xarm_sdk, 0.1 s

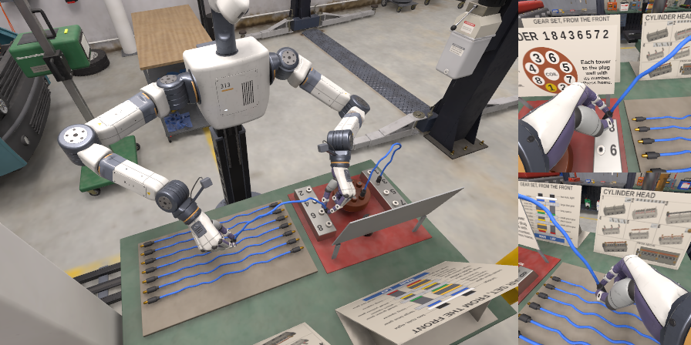R 578 -219 152, 5 56 -82, 100 -8 0, 3, tips 17 34 124, 16 59 125, 7 45 63, -10 43 56, -22 41 51. L 603 108 154, 9 -56 -83, -99 -16 0, 4, tips 16 -34 124, 16 -59 126, 7 -46 62, -10 -43 56, -22 -42 51. Base. Camera 1010 -290 902, -63 26 -73, 41 91 -4
right.set_servo_cartesian([578.3, -218.7, 152.5, 180.0, -34.5, 85.3])
right.set_gripper_position(30)
right.move_thumb(17.1, 33.5, 123.7)
right.move_index(15.6, 59.1, 125.5)
right.move_middle(6.8, 44.7, 62.7)
right.move_ring(-10.4, 42.7, 55.9)
right.move_little(-21.8, 41.4, 50.7)
left.set_servo_cartesian([602.8, 107.9, 153.8, 179.7, -34.3, -80.5])
left.set_gripper_position(32)
left.move_thumb(15.7, -33.9, 124.2)
left.move_index(16.0, -59.3, 125.9)
left.move_middle(6.9, -45.6, 62.1)
left.move_ring(-10.1, -43.4, 55.6)
left.move_little(-21.8, -42.1, 50.7)
base.move(0.0, 0.0, 0.0)

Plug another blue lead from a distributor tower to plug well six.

right.set_servo_cartesian([574.5, -182.2, 154.5, 180.1, -40.6, 85.2])
right.set_gripper_position(0)
right.move_thumb(16.1, 42.5, 120.7)
right.move_index(16.7, 48.7, 122.1)
right.move_middle(6.8, 44.7, 62.6)
right.move_ring(-10.7, 43.0, 55.8)
right.move_little(-21.0, 40.6, 51.2)
left.set_servo_cartesian([596.8, 116.7, 155.8, 179.2, -40.3, -72.7])
left.set_gripper_position(0)
left.move_thumb(16.2, -44.6, 121.1)
left.move_index(17.7, -48.0, 122.4)
left.move_middle(6.9, -45.6, 62.0)
left.move_ring(-10.3, -43.5, 55.4)
left.move_little(-21.3, -42.1, 50.9)
base.move(0.0, 0.1, 0.0)
